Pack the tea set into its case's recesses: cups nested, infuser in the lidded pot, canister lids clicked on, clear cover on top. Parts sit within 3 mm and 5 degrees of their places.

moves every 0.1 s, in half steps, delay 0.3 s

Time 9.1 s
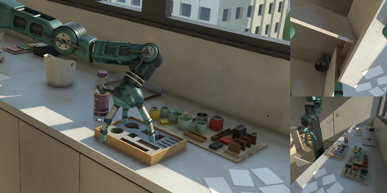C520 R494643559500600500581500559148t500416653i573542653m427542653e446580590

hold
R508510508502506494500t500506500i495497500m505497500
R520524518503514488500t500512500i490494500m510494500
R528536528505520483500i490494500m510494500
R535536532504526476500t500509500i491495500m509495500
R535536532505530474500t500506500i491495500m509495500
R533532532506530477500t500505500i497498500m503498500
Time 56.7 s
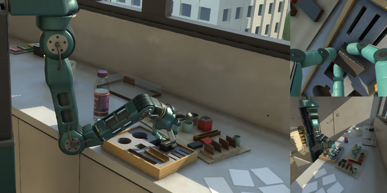C520 R536682628531590530435543437025t500487647i521512651m478512651e449667589

Rt500491505i504502499m496502499
Rt500489506
hold
R500502500t500495503i504502499m495503499
Rt500500501i506504501m493504501
Rt500502500m495503502
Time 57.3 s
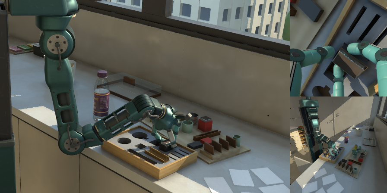C520 R536682628531590530435543437033t500480651i523513651m476514651e449667589

Ri504502502
hold
hold
R500498500t500488500
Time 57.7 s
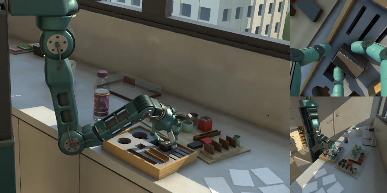C520 R536682628531590530435543437045t500478653i530517651m469518652e449667589

Rt500482500i504503501m496502501
R500496500t500480499i507504500m493504500
R500492500i507504500
R501470502t500494500
R503448503499496498500m498501500
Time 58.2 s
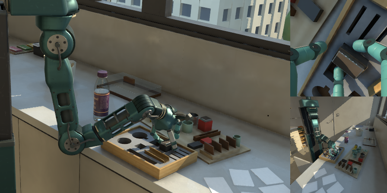C520 R536682628531590530435543437060t500462653i533519653m467519653e449667589

R511440514496486493500
R519450526493476488500
R525470537490470485500
R527488540492468484500
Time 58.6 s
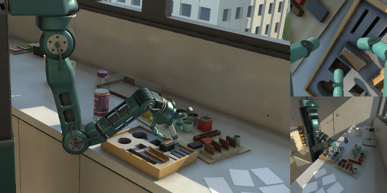C520 R537675628531590530437543435070t500456653i538522652m463522652e452666590

R527498540490466482500
R527500540490466482500
R527502540489466480500
R527502540489466480500
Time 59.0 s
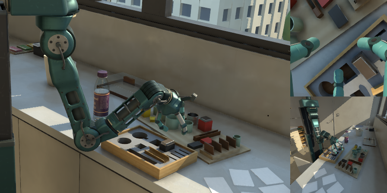C520 R543669637535588531461544419071t500456653i538522652m462522652e463663593

R527502540489468480500
R529500541489468480500
R527500540489468480500
R527500540486468480500
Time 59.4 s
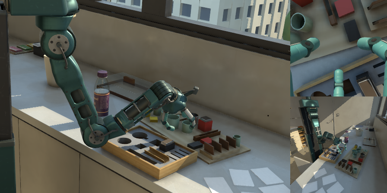C520 R549669645540586533488541409071t500456653i538522652m462522652e469661596

R529502541486468480500
R530502540486468480500
R529500541486468480500
R529500541486470480500
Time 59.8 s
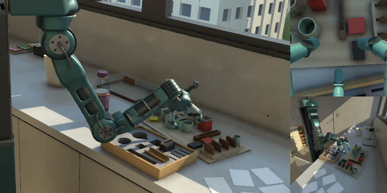C520 R554669653543583535512533406071t500456653i538522652m462522652e474658599

R529502541486470480500
R529502541485470479500
R529500541485470479500
R530500543485470479500
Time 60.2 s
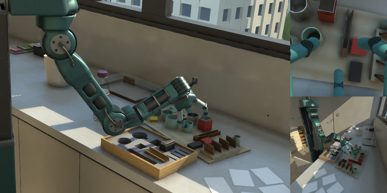C520 R561670663547580537540518410071t500456653i538522652m462522652e484652605

R530502540484472477500
R530502540484472477500
R530500543482472478500
R530500543482472478500
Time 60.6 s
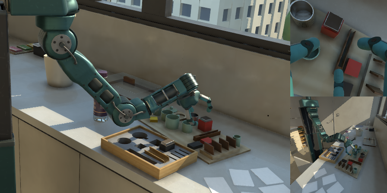C520 R568670672552576539560500420071t500456653i538522652m462522652e490645610

R528500544482472478500
R529500541482474478500
R527500540484476480500
R525502534485478481500
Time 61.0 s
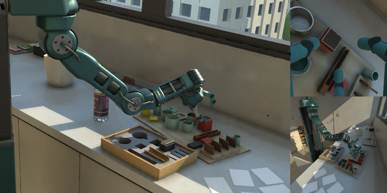C520 R574670681555573541574480435071t500456653i538522652m462522652e497636617

R515500521490486488500
hold
hold
hold
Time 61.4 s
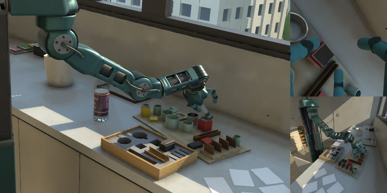C520 R579670688558570542579464450071t500456653i538522652m462522652e502626623

hold
hold
R502518499t500501500
R500536497t500505499i494497499m506497499
R499540498501498502500t500503500i498499500m502499500
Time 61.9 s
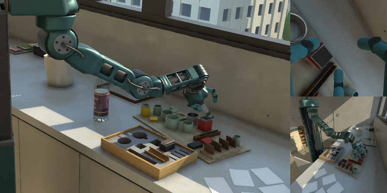C520 R579670688558570542579464450071t500456653i538522652m462522652e501626623

R500534500t500504500i496498500m504498500
R502524499t500509498i490494498m510494498
R500518500t500503500i497498500m503498500
R498510501t500499500i501501500m499501500
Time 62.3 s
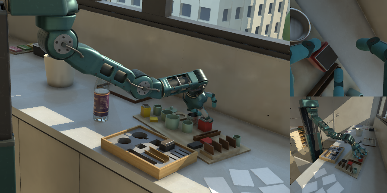C520 R579677688558570542579465450064t500460652i535520652m465520652e502625623

Rt500495501i505503501m495503501
hold
hold
Rt500503500i498499500m502499500
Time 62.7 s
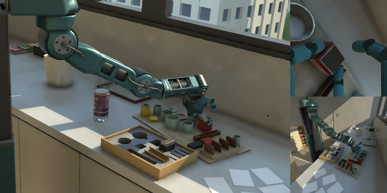C520 R579680688558570543579465450057t500463652i532518652m468518652e502624623

Rt500509500i493496500m507496500
Rt500512500i490494500m510494500
Rt500502500i497498500m503498500
Rt500506498i492496498m509495497
Rt500511495i487493494m516491493
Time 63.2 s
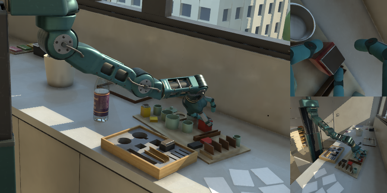C520 R579680688558570543579465451053t500466652i530518652m470518652e502624623

Rt500516494i484491493m519489492
Rm517490493
Rt500516494i493496497m519489492
Rt500516495
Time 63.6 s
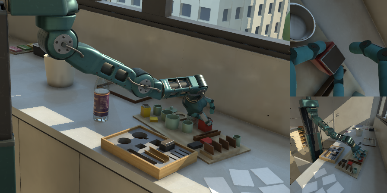C520 R579680688558570543579465451044t500468652i522513650m472516652e502624623

Ri499499500
R499496498
R496476495500504500500
R491454489500508503500
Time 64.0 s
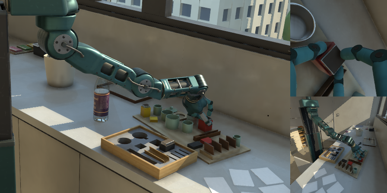C520 R579680688558570543579465450034t500469652i510506645m472516652e502624623

R477440478498516507500
R460442463496526514500
R451458455496534514500
R452474454496536514500
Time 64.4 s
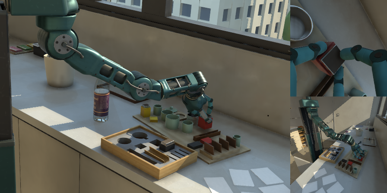C520 R578674686558571540578466447034t500469652i510506645m472516652e499630622

R451488455494536512500
R452492457496536511500
R452498454496536508500
R452498454495536507500
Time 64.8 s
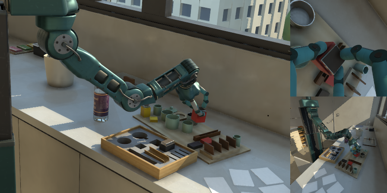C520 R568666677558578524567471431034t500469652i510506645m472516652e491640619

R453500455495538504500
R453502455495538504500
R453504455496538501500
R452502457496538501500
